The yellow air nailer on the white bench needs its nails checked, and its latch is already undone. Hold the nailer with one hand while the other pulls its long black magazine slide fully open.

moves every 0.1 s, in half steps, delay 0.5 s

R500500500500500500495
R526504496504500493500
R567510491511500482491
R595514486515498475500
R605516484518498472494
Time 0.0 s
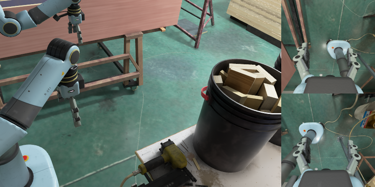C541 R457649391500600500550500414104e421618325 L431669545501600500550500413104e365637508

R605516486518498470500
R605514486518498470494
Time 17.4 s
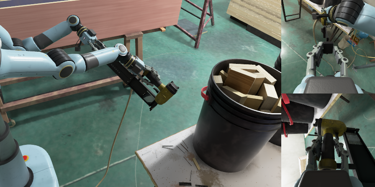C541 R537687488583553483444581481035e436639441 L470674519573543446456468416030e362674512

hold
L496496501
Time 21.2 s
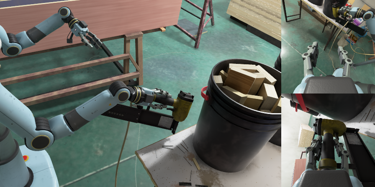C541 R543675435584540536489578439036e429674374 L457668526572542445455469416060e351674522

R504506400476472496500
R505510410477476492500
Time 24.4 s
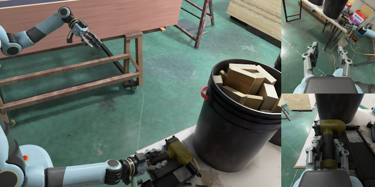C541 R541708391582529549553495415036e421667343 L457668526572542445455469416060e352674522

hold
hold
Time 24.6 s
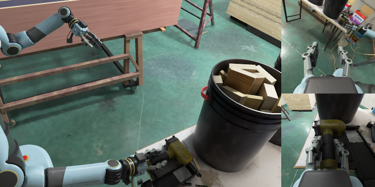C541 R541708391582529549553495415036e421667343 L457668526572542445455469416060e352674522

hold
L500500500
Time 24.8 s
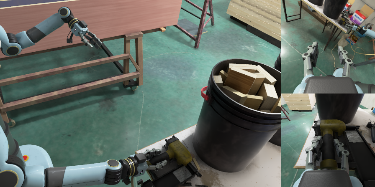C541 R541708391582529549553495415036e421667343 L457668526572542445455469416060e352674522

hold
hold
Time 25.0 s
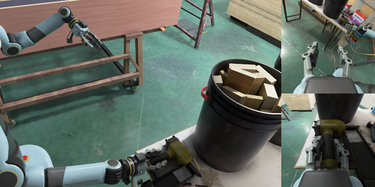C541 R541708391582529549552495415036e421667343 L457668526572542445455469416060e352674522

R500498500500500500532
hold
hold
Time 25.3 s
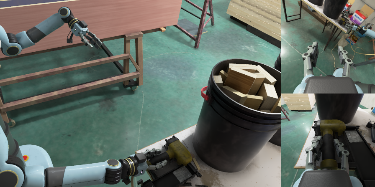C541 R541708391582530549552495415036e421667343 L457668526572542445455469416060e352674522

hold
hold
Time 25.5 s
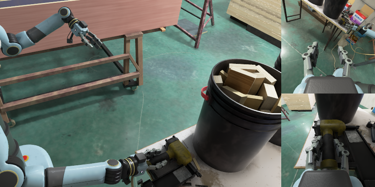C541 R541708391582530549552495415036e421667343 L457668526572542445455469416060e352674522

hold
hold
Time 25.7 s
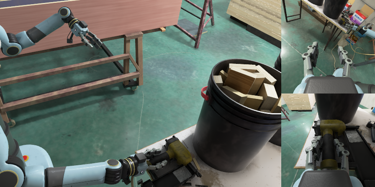C541 R541708391582530549552495415047e421667342 L457668526572542445455469416060e352674522

R493486496501494502500
R486472490501490504500
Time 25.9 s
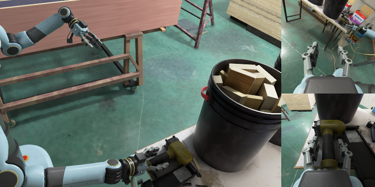C541 R541708391582530549552495415068e421667343 L457668526572542445455469416060e352674522

R481450487499486510500
R479434486497482518500
R480434489491484525500
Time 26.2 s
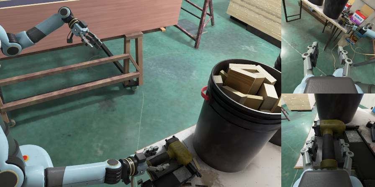C541 R541708391582530549552495415068e421667343 L457668526572542445455469416060e352674522

R482446489487490527500
R484458490485496527500
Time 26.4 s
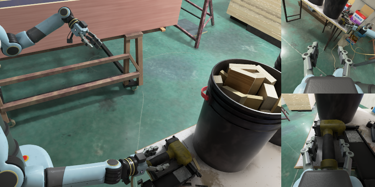C541 R540706391581530550554496416068e421665339 L458668526572542445455469416060e352674522

R486462490485500527500
R486468490483504526500
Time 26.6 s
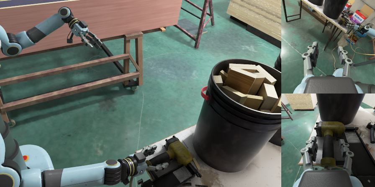C541 R538701389577533554558499418068e422660332 L457668526572542445455469416060e352674522

R490470491482510522500
R493480494486508515500
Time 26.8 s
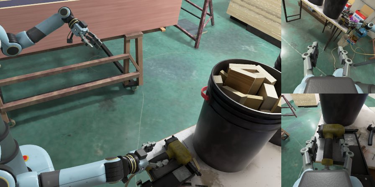C541 R536695388571542557562501422068e424653326 L457668526572542445455469416060e352674522

R497490497
hold
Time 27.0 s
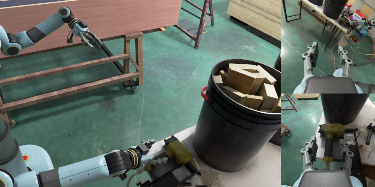C541 R534691387566552555563503422068e426647322 L457668526572542445455469416060e352674522

hold
hold
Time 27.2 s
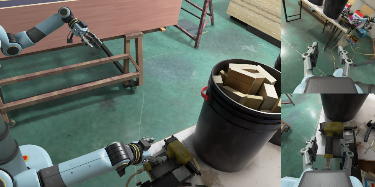C541 R533688386562561550561503421068e428644321 L457668526572542445455469416060e352674522

R500498500500502500500
hold
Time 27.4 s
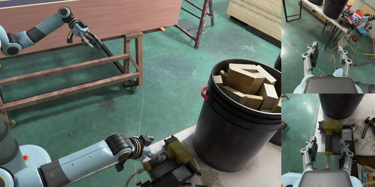C541 R533686386560566545558502419068e429643321 L457668526572542445455469416060e352674522

R500500500500500500500
hold
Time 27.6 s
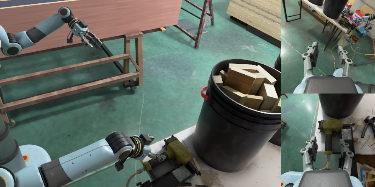C541 R533686386560566545558502419068e429643321 L457668526572542445455469416060e352674522

hold
hold
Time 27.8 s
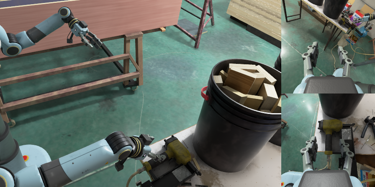C541 R533686386560566545558502419068e429643321 L457668526572542445455469416060e352674522

hold
hold
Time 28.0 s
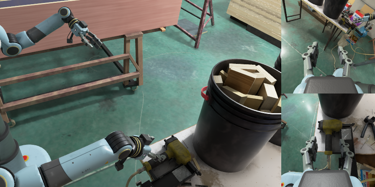C541 R533686386561566545558502418068e429643321 L457668526572542445455469416060e352674522

hold
hold
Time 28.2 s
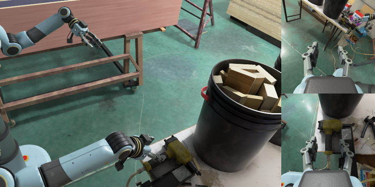C541 R533686386560566545558502419068e429643321 L457668526572542445455469416060e352674522

hold
hold
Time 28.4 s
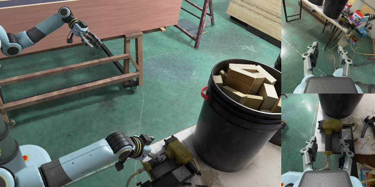C541 R533686386560566545558502419068e429643321 L457668526572542445455469416060e352674522

hold
hold
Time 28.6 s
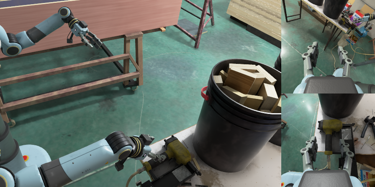C541 R533686386560566545558502419068e429643321 L457668526572542445455469416060e352674522

hold
hold
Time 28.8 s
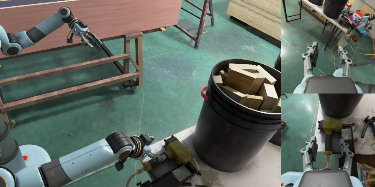C541 R533686386560566545558502419068e429643321 L457668526572542445455469416060e352674522

hold
hold
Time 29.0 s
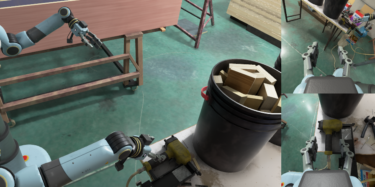C541 R533686386560566545558502419068e429643321 L457668526572542445455469416060e352674522

hold
hold
